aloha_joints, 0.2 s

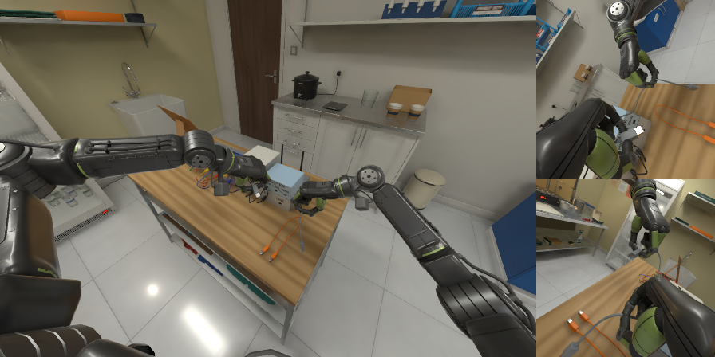R joints 57 19 -48 79 96 -73 -40, 494 28 185, -16 33 -93, 10 94 32, 0, tips 18 38 106, 20 47 107, 7 45 63, -10 44 56, -22 42 51. L joints 108 61 -106 117 80 -43 6, 490 174 254, 25 4 -97, -59 80 -11, 3, tips 19 -33 107, 18 -58 109, 7 -45 63, -10 -43 56, -22 -42 51. Torso joints 469. Base. Head 16 39. Camera 106 24 629, 75 21 -63, 27 -96 0
[1.884, 1.056, -1.853, 2.048, 1.403, -0.747, 0.100, 0.04, 0.019, -0.033, 0.107, 0.018, -0.058, 0.109, 0.007, -0.045, 0.063, -0.010, -0.043, 0.056, -0.022, -0.042, 0.051, 0.989, 0.334, -0.831, 1.373, 1.672, -1.269, -0.705, 0.00, 0.018, 0.038, 0.106, 0.020, 0.047, 0.107, 0.007, 0.045, 0.063, -0.010, 0.044, 0.056, -0.022, 0.042, 0.051, 0.469, 0.000, 0.000, 0.000, 0.273, 0.681]

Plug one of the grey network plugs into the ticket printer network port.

[1.899, 1.056, -1.817, 1.987, 1.570, -0.770, 0.003, 0.00, 0.021, -0.054, 0.093, 0.023, -0.038, 0.094, 0.007, -0.045, 0.063, -0.011, -0.042, 0.056, -0.021, -0.042, 0.051, 0.976, 0.257, -0.828, 1.258, 1.672, -1.230, -0.794, 0.00, 0.019, 0.048, 0.100, 0.022, 0.037, 0.100, 0.007, 0.046, 0.062, -0.010, 0.044, 0.055, -0.022, 0.042, 0.051, 0.469, 0.000, 0.000, 0.000, 0.273, 0.682]
